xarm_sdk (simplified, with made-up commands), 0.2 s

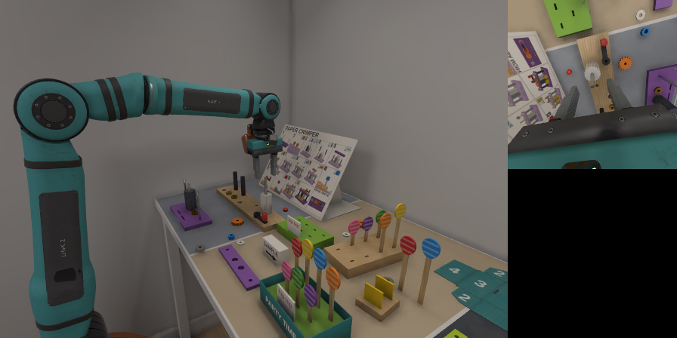R 665 -134 965, 0 0 -100, -94 34 0, 52. Base. Camera -48 -721 1281, 71 63 -31, 66 -75 -4
arm.set_servo_cartesian([665.3, -133.8, 965.0, -179.9, -0.1, -109.7])
arm.set_gripper_position(402)
base.move(0.0, 0.0, 0.0)

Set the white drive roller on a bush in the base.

arm.set_servo_cartesian([665.2, -133.8, 933.5, -179.9, -0.1, -109.7])
